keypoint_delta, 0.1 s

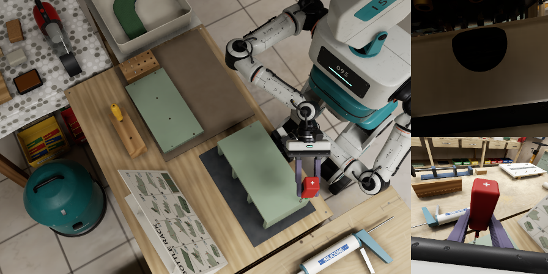R 258 1369 384, -1 52 -86, -100 0 1, 42. L 105 1569 560, -87 0 -49, 49 0 -87, 16. Base. Camera 1628, -4 92 39, 100 5 0

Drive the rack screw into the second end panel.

R500513498488502502508503503 L500499500492499514507499486
